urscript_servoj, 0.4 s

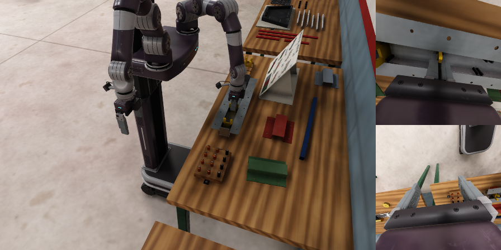R joints 82 28 -4 121 0 35 -82, 113 -544 1168, 0 -1 -100, 0 100 -1, 94. L joints -35 63 7 91 -1 18 36, 405 -55 944, 0 1 -100, -1 100 1, 9. Torso joints 899. Base. Camera 601 -1171 1855, -28 68 -68, 93 36 -2
servoj([1.4250, 0.4923, -0.0779, 2.1121, 0.0042, 0.6061, -1.4284]) # right
rq_move(0) # right
servoj([-0.6145, 1.1057, 0.1238, 1.5905, -0.0115, 0.3227, 0.6314]) # left
rq_move(229) # left
set_torso([0.899])
set_base([0.000, 0.000, 0.0000])

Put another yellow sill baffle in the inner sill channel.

servoj([-0.6151, 1.1077, 0.1237, 1.5888, -0.0121, 0.3235, 0.6326]) # left
rq_move(197) # left
set_base([0.000, 0.000, 0.0003])
